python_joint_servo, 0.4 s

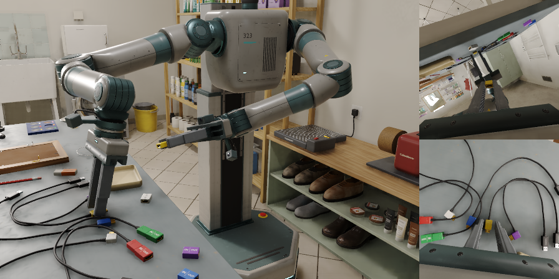R joints 28 77 -29 94 -116 90 -88, 495 -697 21, 4 -26 -97, -99 -15 0, 33. L joints 75 -21 -112 80 -39 -37 -76, 462 -506 132, 28 -96 0, 91 27 31, 21. Torso joints 649. Camera 1269 -809 418, -84 44 -31, 46 89 -1
right.servo_j([0.481, 1.352, -0.504, 1.642, -2.029, 1.578, -1.542])
right.gripper.move(0.033)
left.servo_j([1.302, -0.364, -1.962, 1.401, -0.681, -0.643, -1.322])
left.gripper.move(0.021)
torso.move(0.649)

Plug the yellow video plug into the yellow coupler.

right.servo_j([0.475, 1.350, -0.507, 1.638, -2.033, 1.567, -1.543])
left.gripper.move(0.000)
